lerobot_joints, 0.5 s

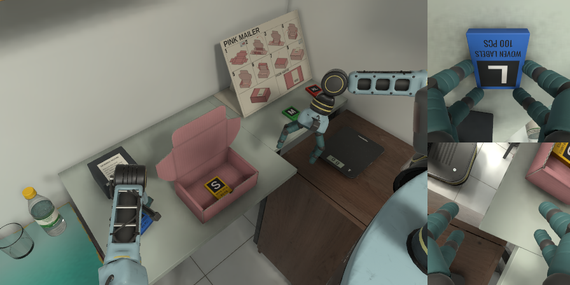R joints 21 94 -32 116 113 -66 -7, 387 -320 968, 5 44 -90, 91 35 22, 88, tips 19 -52 131, 19 52 131, -19 52 131, -19 -52 131. L joints 63 18 -67 62 50 -80 -38, 620 136 870, 24 5 -97, -21 98 0, 49, tips 19 32 131, 19 -34 131, -19 -26 130, -19 25 130. Torso joints 730. Base. Camera 135 288 1639, 49 -49 -72, -72 -70 -1
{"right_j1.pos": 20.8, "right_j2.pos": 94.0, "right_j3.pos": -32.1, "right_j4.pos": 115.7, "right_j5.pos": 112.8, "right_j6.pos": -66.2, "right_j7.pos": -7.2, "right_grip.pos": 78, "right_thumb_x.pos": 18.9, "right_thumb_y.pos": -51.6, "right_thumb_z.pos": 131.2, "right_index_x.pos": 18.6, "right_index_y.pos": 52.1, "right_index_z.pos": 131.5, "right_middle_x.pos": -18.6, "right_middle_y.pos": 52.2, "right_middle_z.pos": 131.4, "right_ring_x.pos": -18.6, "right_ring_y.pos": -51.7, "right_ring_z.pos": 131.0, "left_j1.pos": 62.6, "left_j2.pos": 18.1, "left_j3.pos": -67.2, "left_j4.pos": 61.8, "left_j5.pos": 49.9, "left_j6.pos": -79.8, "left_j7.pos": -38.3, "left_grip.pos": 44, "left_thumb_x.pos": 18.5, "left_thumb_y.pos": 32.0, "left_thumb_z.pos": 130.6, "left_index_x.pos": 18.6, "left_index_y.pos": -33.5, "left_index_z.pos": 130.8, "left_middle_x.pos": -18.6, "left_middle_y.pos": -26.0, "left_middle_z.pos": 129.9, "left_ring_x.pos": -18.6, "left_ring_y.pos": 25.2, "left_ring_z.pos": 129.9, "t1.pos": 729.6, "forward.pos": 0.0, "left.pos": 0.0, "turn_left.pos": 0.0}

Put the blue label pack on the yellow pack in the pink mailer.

{"right_j1.pos": 20.8, "right_j2.pos": 94.3, "right_j3.pos": -32.2, "right_j4.pos": 115.8, "right_j5.pos": 113.0, "right_j6.pos": -66.0, "right_j7.pos": -7.3, "right_grip.pos": 79, "right_thumb_x.pos": 18.9, "right_thumb_y.pos": -51.4, "right_thumb_z.pos": 131.1, "right_index_x.pos": 18.6, "right_index_y.pos": 51.9, "right_index_z.pos": 131.7, "right_middle_x.pos": -18.6, "right_middle_y.pos": 52.0, "right_middle_z.pos": 131.5, "right_ring_x.pos": -18.6, "right_ring_y.pos": -52.0, "right_ring_z.pos": 131.0, "left_j1.pos": 65.1, "left_j2.pos": 24.2, "left_j3.pos": -67.1, "left_j4.pos": 87.5, "left_j5.pos": 53.6, "left_j6.pos": -93.4, "left_j7.pos": -27.6, "left_grip.pos": 31, "left_thumb_x.pos": 18.5, "left_thumb_y.pos": 21.8, "left_thumb_z.pos": 128.8, "left_index_x.pos": 18.6, "left_index_y.pos": -18.0, "left_index_z.pos": 127.9, "left_middle_x.pos": -18.6, "left_middle_y.pos": -22.6, "left_middle_z.pos": 129.3, "left_ring_x.pos": -18.6, "left_ring_y.pos": 20.0, "left_ring_z.pos": 129.2, "t1.pos": 729.6, "forward.pos": 0.0, "left.pos": -0.1, "turn_left.pos": 0.0}
